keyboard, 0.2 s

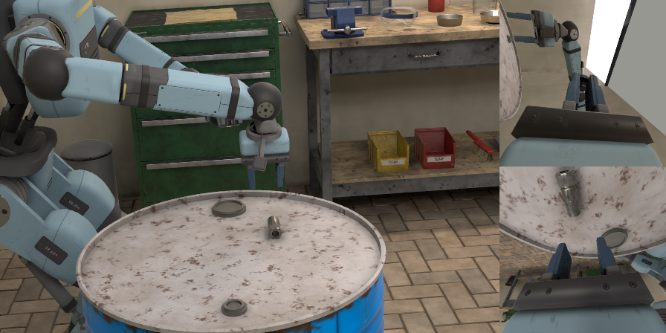R 0 583 1499, -2 98 18, -100 0 -8, 45. L -66 485 1753, 20 -41 -89, -9 -91 40, 14. Camera 1559, -2 35 94, 100 6 0

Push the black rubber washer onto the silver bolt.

R> d7 f24 s25 k6 e1 L> f1 i8 j2 x13
